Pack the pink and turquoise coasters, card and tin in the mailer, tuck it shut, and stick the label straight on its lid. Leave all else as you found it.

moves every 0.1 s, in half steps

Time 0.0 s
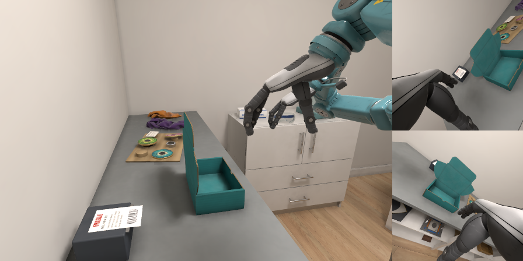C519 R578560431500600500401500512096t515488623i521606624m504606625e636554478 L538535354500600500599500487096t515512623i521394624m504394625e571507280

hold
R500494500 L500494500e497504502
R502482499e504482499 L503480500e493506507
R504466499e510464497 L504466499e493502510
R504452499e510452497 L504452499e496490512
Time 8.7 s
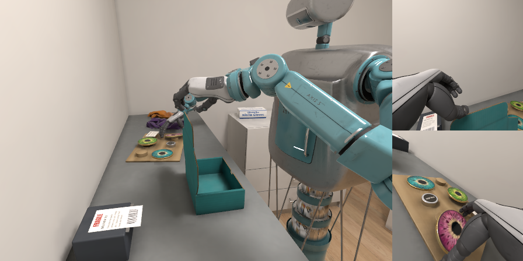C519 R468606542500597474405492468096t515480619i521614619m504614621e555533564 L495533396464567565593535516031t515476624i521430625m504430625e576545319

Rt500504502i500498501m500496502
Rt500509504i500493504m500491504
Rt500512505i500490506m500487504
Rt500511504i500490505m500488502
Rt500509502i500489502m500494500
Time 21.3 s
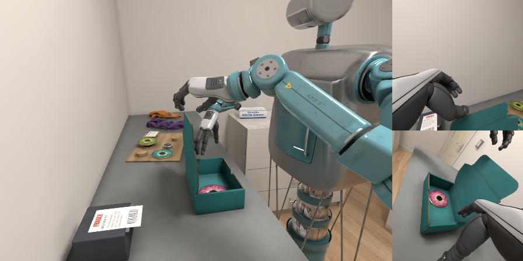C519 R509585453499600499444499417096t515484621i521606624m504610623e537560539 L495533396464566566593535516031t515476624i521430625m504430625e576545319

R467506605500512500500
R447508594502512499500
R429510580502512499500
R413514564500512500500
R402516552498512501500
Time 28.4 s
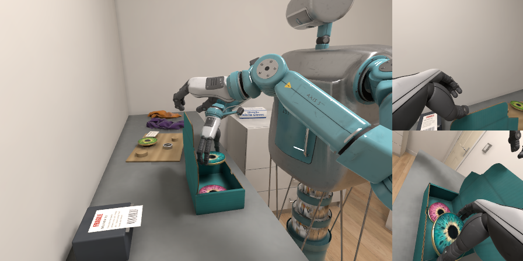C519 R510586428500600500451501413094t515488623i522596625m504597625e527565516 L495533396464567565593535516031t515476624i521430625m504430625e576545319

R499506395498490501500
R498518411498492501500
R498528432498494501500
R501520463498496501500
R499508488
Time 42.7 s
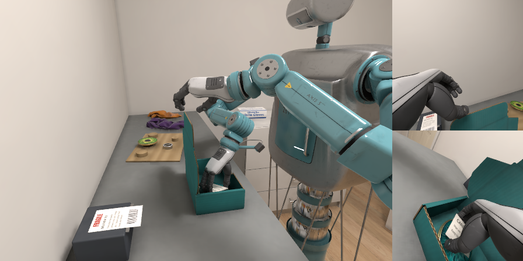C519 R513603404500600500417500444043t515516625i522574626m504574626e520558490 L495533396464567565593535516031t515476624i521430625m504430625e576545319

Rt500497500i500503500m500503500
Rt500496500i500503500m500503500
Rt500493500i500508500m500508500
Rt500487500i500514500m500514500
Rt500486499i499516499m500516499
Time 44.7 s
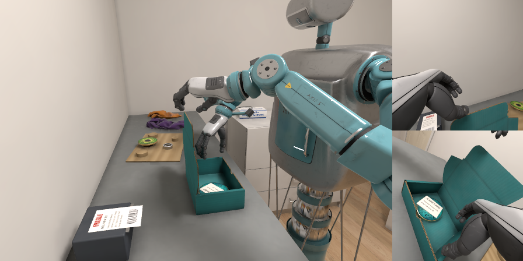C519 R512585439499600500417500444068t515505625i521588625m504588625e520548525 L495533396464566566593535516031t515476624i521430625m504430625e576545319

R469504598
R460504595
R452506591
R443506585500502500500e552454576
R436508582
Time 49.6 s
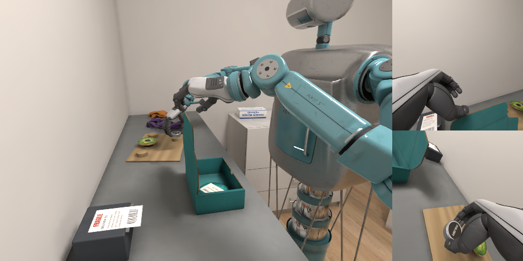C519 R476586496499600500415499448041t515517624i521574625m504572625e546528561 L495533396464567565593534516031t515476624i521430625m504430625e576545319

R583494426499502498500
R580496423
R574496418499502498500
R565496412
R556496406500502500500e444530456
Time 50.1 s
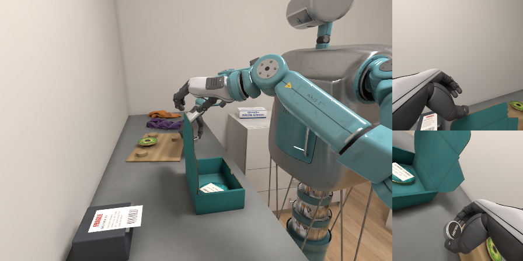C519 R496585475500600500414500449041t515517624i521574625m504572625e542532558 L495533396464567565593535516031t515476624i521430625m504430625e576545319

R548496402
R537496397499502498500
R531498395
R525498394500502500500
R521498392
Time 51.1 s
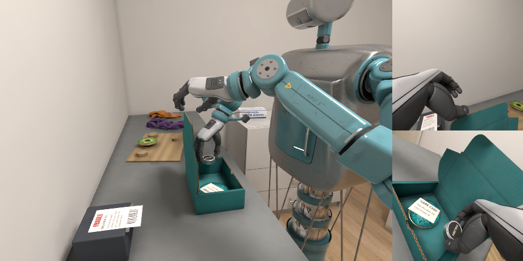C519 R507588431500600500412500452041t515517624i521574625m504572625e518549516 L495533396464567565593535516031t515476624i521430625m504430625e576545319

hold
hold
R500522500 L496526505
R500546500 L494550509500502500500
R500558500 L494554509
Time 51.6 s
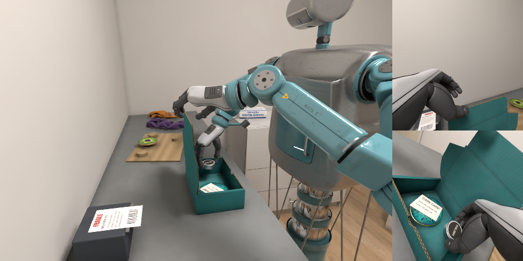C519 R507594432500600500413500451041t515517624i521574625m504572625e519552516 L494539397465567566593534515031t515476624i521430625m504430625e577548319

R500556500t500514498m501497499 L498544504
R502552499 L498538501
R500548500 L500532500
R500538500e507510503 L500520500
R501530502
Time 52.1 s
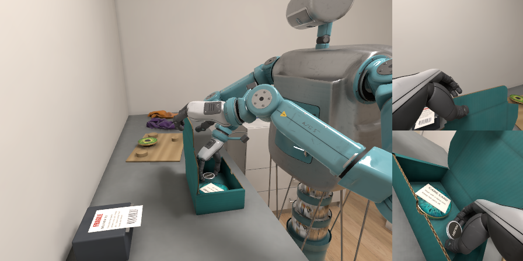C519 R507607432500600500413500451041t514517624i521574625m505573625e522557517 L494547397465567566593535515031t515476624i521430625m504430625e580553320

R500516500
R501508502
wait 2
Lt500495500i500505500m500505500
hold
Li500505500m500505500
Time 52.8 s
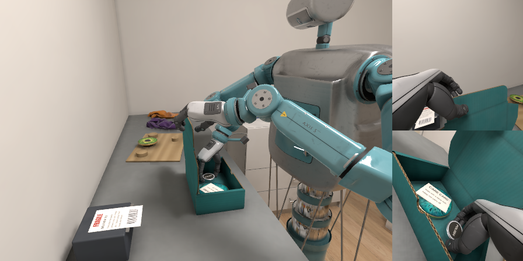C519 R507607431500600500413499451041t514517624i521574625m505573625e522557517 L494547397465567566593535515025t515473624i521433625m504433625e580553320

Lt500496500i500505500m500505500
Li500505500m500505500
Lt500497500i500505500m500505500
Lt500497500i500505500m500505500
Lt500496500i500505500m500505500
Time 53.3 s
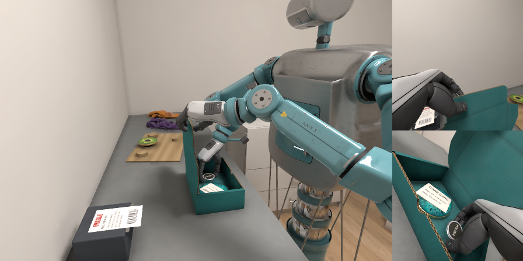C519 R507607431500600500413499451041t514517624i521574625m505573625e522557517 L494547397465567566593535515013t515468624i521440626m504441625e580553320

Lt500496500i500505500m500505500
Rt502514498 Lt500496500i500506500m500505500
Lt500496500i500506500m500505500
Lt500496500m500504500
Lt500497499i500504498m500501499
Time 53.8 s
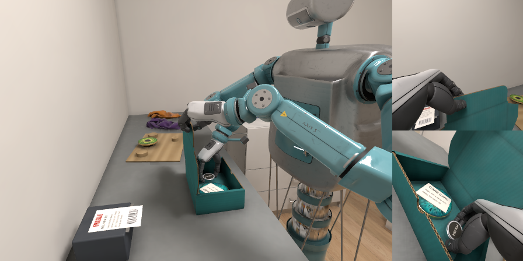C519 R507607431500600500413499451041t514517624i521574625m505573625e522557517 L494547397465567566593535515001t516464625i521446626m504448625e580553320

Lt501490496i499508496m500502498
Lt501483493i499512494m500504497
Lt501482493i499513494
L502502499500500507500i499514494m500504498
L509508499497500520500
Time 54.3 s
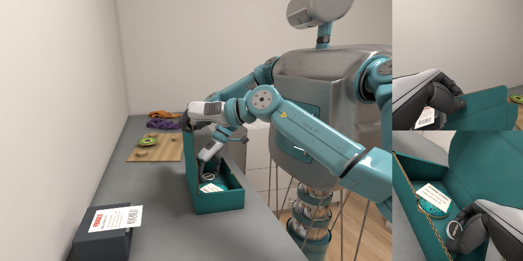C519 R507607431500600500413499451041t514517624i521574625m505573625e522557517 L494548397464566566592536515000t516462624i522447625m504450624e581553320

L516514501495500528500
L517516503494500533500
L516520501494500533500
L514524502493500532500
Rt503514498 L512528504493500532500t497486495i497517493
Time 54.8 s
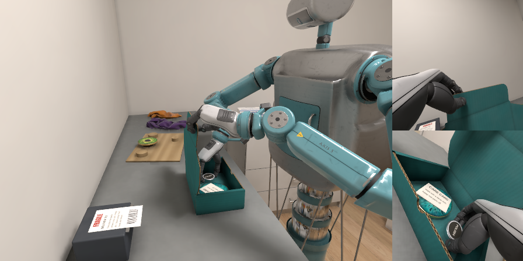C519 R507607431499600500413499451041t514517624i521574625m505573625e522557517 L498549398446555563578562513000t519459623i523445626m504450624e591563322

L512532504493500535500
L512538504494500536500t495489496i497517493
L512546504492500537500t498488495
L510552503492498537500
L507552503492498540500
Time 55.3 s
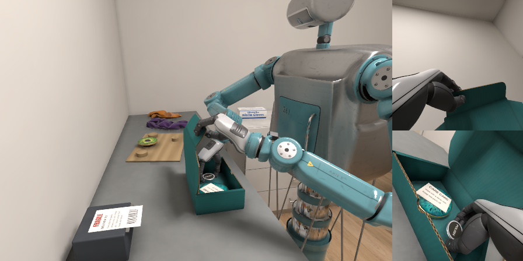C519 R507607432499600500413499451041t515517624i521574625m505573625e522557517 L502553398431538561554584509000t521455621i522443627m504447625e605579333

L501554502493498539500
L498552501492500537500
L496548501492500537500t498488495i498516494m501511495
L494546499493498539500
L494540499495498531500t501485494i498513495
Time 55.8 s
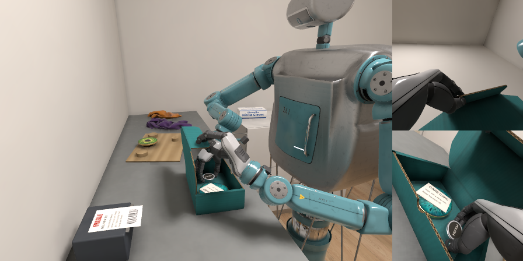C519 R507607432499600500413499451041t515517624i521574625m505573625e522557517 L503562398420510559514599503000t517459623i522446626m503441627e611590354

hold
hold
L496514501
hold
Rt502507499i500495499m500498500 L498506501500500490500t501492497i500506498m501507497
Rt501500500i500499500m500499500 L507492503502500482500t501500500i501500500m500501500
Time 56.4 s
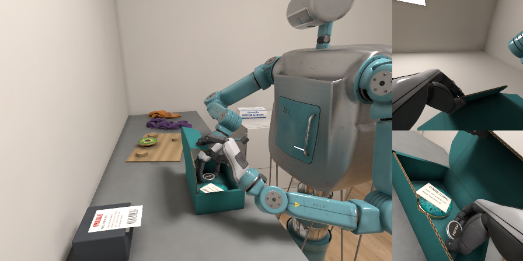C519 R507607432499600500413499451042t515517624i521574625m505573625e522557517 L503563399419506558508600502001t517459623i521446626m503440627e611591357

R501504502t500499500i500501500m500501500 L510480503504502470500t500501500i500499500m500499500
R505498504t500499500i500502500m500502500 L506470501507502461500t500502500i499499500m500498500
R505492504t500498500i500503500m500503500 L500466500508500455500t500502500i499499500m500497500
R504490502t500497500i500503500m500503500 L498466501508500455500t500503500i499498499m500497500
R503474500t500492500i500508500m500509500 L506466501507500461500t499509500i500488499m500494499
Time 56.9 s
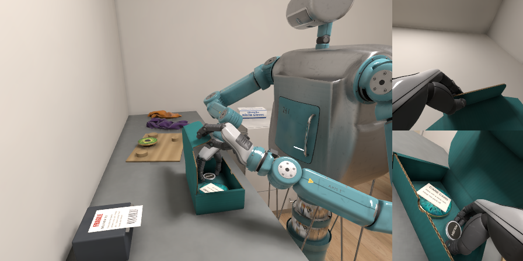C519 R508606432500600500413500451048t515514624i521577625m504576625e522557518 L504556399425529560541591506007t517462623i521442627m503437627e610584340

R502450499t500494500i500508500m500509500 L516466501505500469500t499515501i500481499m501491499
R503430500 L525466494507498475500t499512501i500489499m501493499
R504424502e479464495 L532466480511494477500i500497499e508460453
R495430521494504499500 L522474455516490474500t499503500i500502500e515458452
R482446550486510498500 L501488428523486467500m500500499e518456456
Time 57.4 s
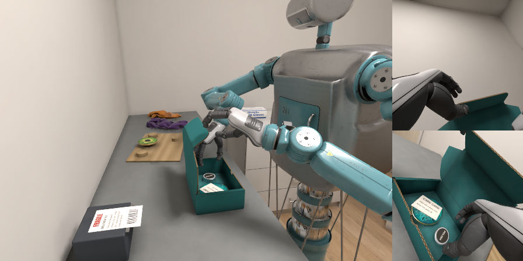C519 R508589434500600498412499452062t515508624i521585625m504585625e519550519 L510548394432542560562577516032t516476624i521429625m504429626e610572325

R472468579480516497500 L481500418527482461500
R466488598475518496500 L470504423528480460500
R464500604473520497500 L458508434528480460500
R463502607473520497500 L446512448527482461500
R462502605472520498500 L435518460527480461500
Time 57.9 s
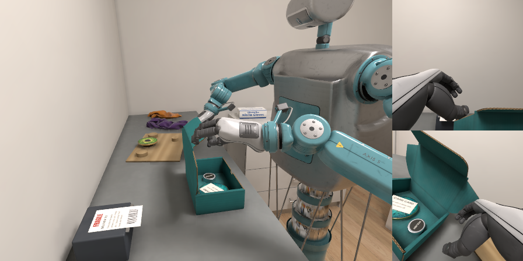C519 R500585457500597476405493468062t515508624i521585625m504585625e536542549 L501550376439550562579543543032t515476624i521429626m504429625e606563318

R462502605470520496500 L429520472528480460500
R461500604470522496500 L421522482528480460500
R457496602469524498500 L414522490528480460500e406498533
R448490586466524497500 L432520497521486468500
R440478560460526496500 L466510500510492486500
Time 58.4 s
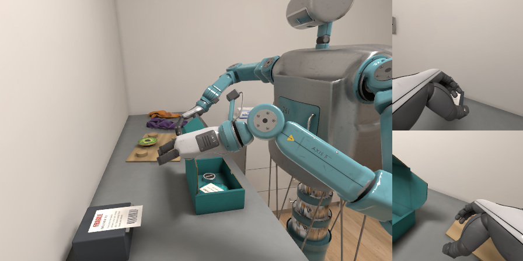C519 R488584483495587450401490491062t515508624i521585625m504585625e556525566 L482556372447554565578502562032t515476624i521429626m504429625e585563325

R435466519459528495500
R433456479462528495500
R434450449466526497500
R439450435469524498500e448542468
R445452429472522498500
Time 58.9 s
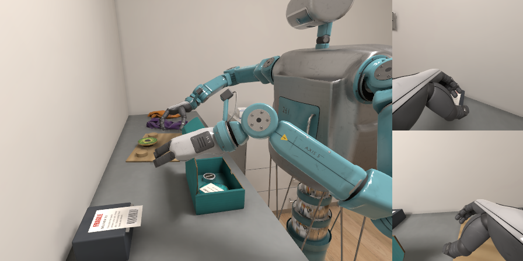C519 R471572476484566427402495518062t515508624i521585625m504585625e550531562 L481556371447554565577500563032t515476624i521429626m504429625e584563325

R445450426472520498500
R458462441479516498500
R479482471490508500500
hold
hold
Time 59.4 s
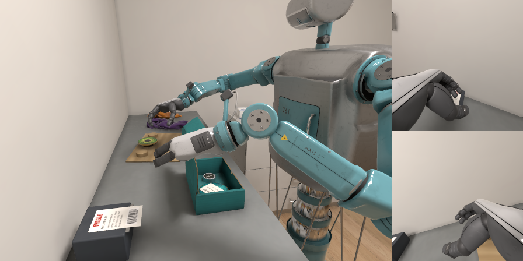C519 R462563465476555420404500529062t515508624i521585625m504585625e541539555 L481556371447554565577500563032t515476624i521429626m504429625e584563325

hold
B497502499
B487509497
B474518494
L508496497500500500500 B463525492
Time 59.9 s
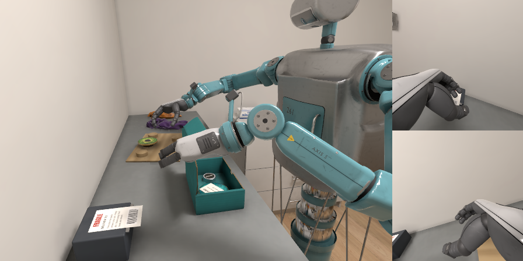C519 R468564464476555420404500529062t515508624i521585625m504585625e548539553 L486556371447554565578500563032t515476624i521429626m504429625e589563323

B459528491
B462527491
B471521493
B483512496
hold
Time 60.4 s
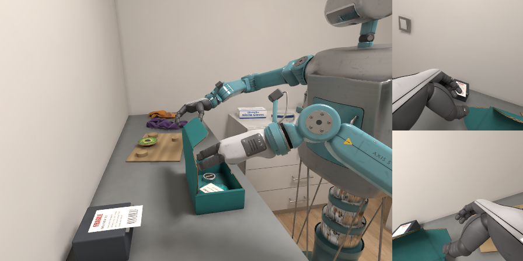C519 R490563460473555421405499532062t515508624i521585625m504585625e572539547 L505556366449554567580500560032t515476624i521429626m504429625e606563316

hold
hold
hold
hold
hold
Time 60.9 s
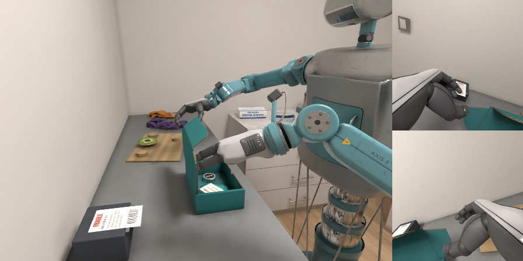C519 R489563460473555421405500532062t515508624i521585625m504585625e571539547 L505556366449554567580500560032t515476624i521429626m504429625e606563316

hold
R494512485t500507500i500495500m500495500 L493530507
R488522469t500512500i500489500m500489500 L486558518
R484528464t500513500i500488500m500488500 L478562528
R485524469t500501500i500499500m499500500 L474548533
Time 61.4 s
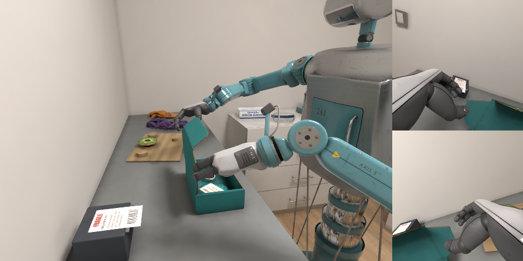C519 R487567455473555421405500532043t515518624i521576625m504575625e568543543 L502565369449555567580500560032t515476624i521429626m504429625e606567320

R489522471t501505500i500497500m500499500 L474536536
R492520471500502500500t500502500i500496500m500496500 L477528533
R494512482t500504500m500495500 L485516520
Rt500500499i500499500m500499500 L495506506
Rt500506499i500497499m500499499
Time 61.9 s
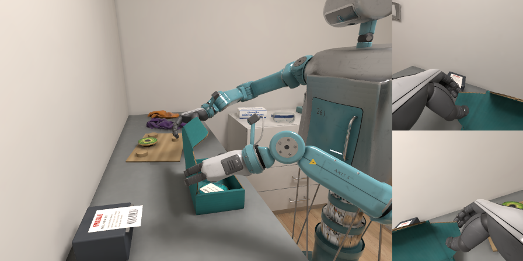C519 R485571450473555421406500533035t515521624i521571625m504572625e565547538 L497571376449554567580500560032t515476624i521429626m504429625e602571327

R502500499t500501500i500499500m500498500
Rt500501500i500498500m500499500 L500500500t500498500i500504500m500502500
Rt500499501i500500501m500499501 Lt500496500i500506500m500504500
Rt500503500i500496500m500495500 Lt500496500i500506500m500504500
Ri500495500 Lt500496500i500506500m500504500
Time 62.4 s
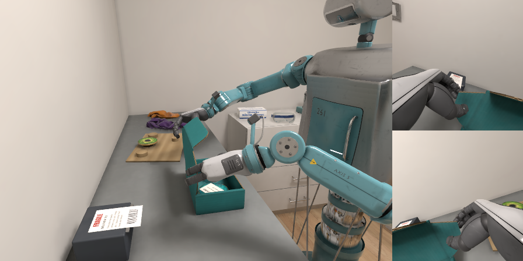C519 R485571450473555421406500533029t515525624i521568625m504568625e565548538 L497571376449554567580500560024t515473624i521435626m504433625e602571327

Rt500504500i500494500m500494500 Lt500496500i500506500m500504500
Rt500504500i500495500m500495500 Li500506499m500504500
Ri500495500m500495500 Lt500497500i500506499m500504500
Rt500504500i500494500m500495500 Lt500496500i500505500m500504500
Rt500504500i500495500m500495500 Lm500504500
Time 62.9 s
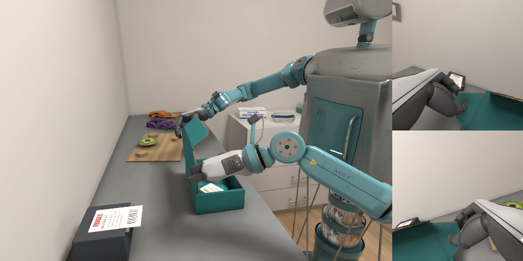C519 R485571450473555421406500533015t515530624i521559626m504561625e565548538 L497571376449554567580500560011t516467624i521444625m504439625e602571327

Rt500504500i500494500m500495500 Lt500496500i500504500m500505500
Rt500504500i500494500m500495500 Lt500496500i500505500m500505500
Rt500504500i500494500m500494500 Lt499496500m500505500
Rt500504500i500495499m500494499 Lt499498500i500503500m500502500
Rt500504500m500499499 Lt500494498i500504498m500502499
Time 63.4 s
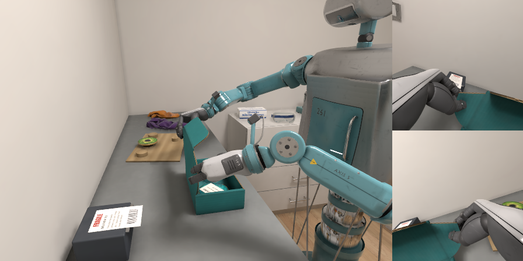C519 R485571450472555421406500533003t515535625i521551625m504554626e565548538 L497571376449554567580500560003t515465625i521448626m504444626e602571327

Rt500505498i500496498m500498498 Lt502486495i499509496m501503498
Rt501512496i499492497m500495498 Lt502481492i499512494m501505497
Rt502518493i498488495m500492497 Li499510495
Lt502482493i499511495m500506497
R501500502500502500500t502518493i499488495 L502500499500498500500
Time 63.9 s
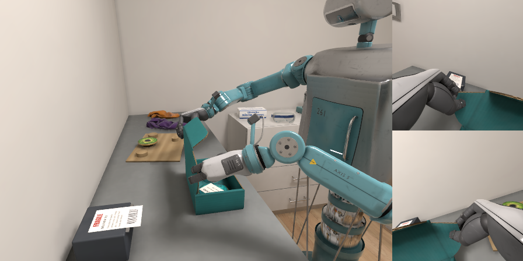C519 R486571449473555421405500533000t515537624i519549625m504553625e565548538 L497571376449555567580500560000t515462623i522450625m504445625e602571327

R510502500500514500500m501493497 L510500503500486500500
R520502500500528500500 L519500506500472500500
R526502499498536501500 L523500511501466502500e507534541
R525500494498536501500 L522500514501464502500e504532547
R523500491497536500500e491534463 L520500515502464503500
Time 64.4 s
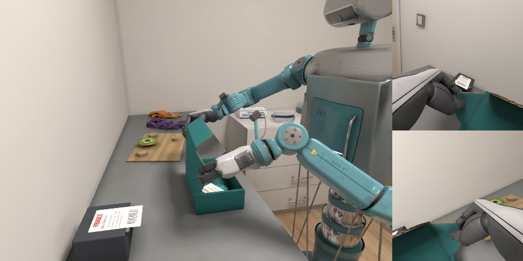C519 R490571450453554430417500556000t514537624i519549625m504553626e566555534 L501571377433554551561500579000t514461623i522450625m504444625e604578335

R524500488497536502500e488536455 L519500520502464503500
R526500484495536503500e486542446 L519500523502464503500t504483494m500508497
R523502481495536503500 L517500527503464505500
R521502478496536505500 L513500528503464505500e485512558
R520500476496534505500 L511500529502468506500e480500544
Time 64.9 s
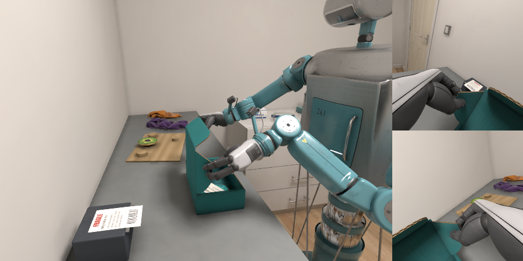C519 R495571447430550448440500580000t514538623i519550625m504552625e563565521 L505571381418550528532500595000t515461623i522449625m504445625e602584351

R519502474495524506500 L508500529501476509500i498513495e486500535
R517502476495514506500 L506500530503486510500e495504531
R514502478496506508500 L505502528503494508500e501506522
R513502476496502508500i500487494m500497498e510522476 L504502527503500508500i497514494m501504498
R514504475e515524477 L505504528
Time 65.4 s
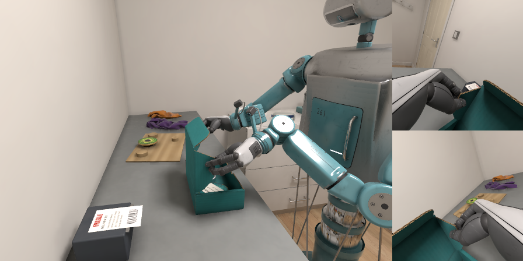C519 R498571443422543454449500586000t515537624i517550625m504550624e563571510 L507571387412543520521500598000t516461624i520448626m504448624e601584357

R518508477498498501500e519526479 L511508529
R531520485e534534486 L525520524
R543532494i503486494m500499500e553544495 L538532519i501514494m500501500
R545540498e559542500 L542542514
R539544499e547530508 L537546511
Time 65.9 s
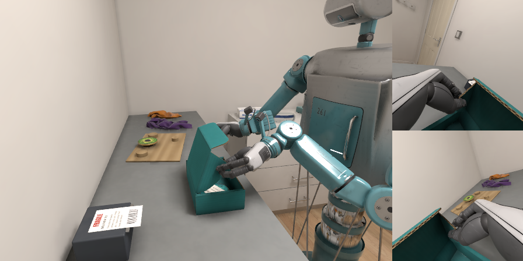C519 R507578442422542455450500587000t518537624i524551626m504550624e573580508 L515577390411541519521500598000t517461624i519447626m505448624e607587358

R526536501t499518493i497487494 L526540506
R516526501 L516530501
R506516498 L506518501
Ri499484493 Li500516493
hold
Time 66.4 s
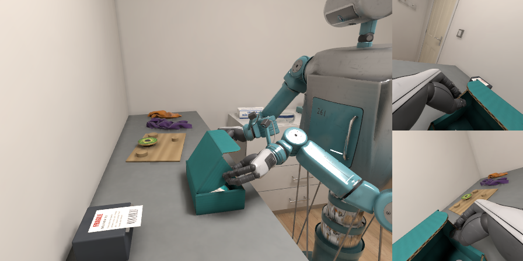C519 R510581443422542454450500586000t515537624i517551625m504551625e577582510 L519581390411542520521500598000t516461624i517448626m505448624e612589356

hold
R500502497506498488500t501513495i503486494
R500498497512498479500t500504499i501496499m500499500
R499496496514496475500t500499500i499501500m500501500 L498504504
R502496496516496474500
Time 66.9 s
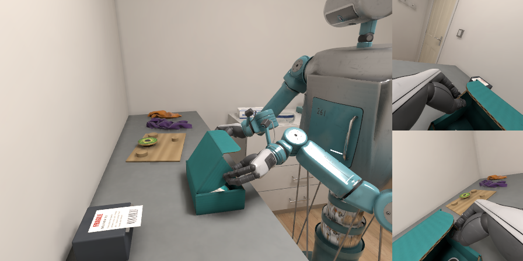C519 R510581443429556457449500586002t515536624i517553626m504552625e575581507 L519581390411542520522500598000t516461624i517448625m504448624e612589356

R503496498516498474500t500498500i499501500m500502500 Lt501483493m500501499
R507492503516500474500t500498500i499501499m500503500e472488478
R519482509514500475500t500494500i499510500m500509500e495504469
R530470518515498477500t500489500i501516499m500511500e554546427
R528458536520492476500t500484500i501516500m500515500e587562394
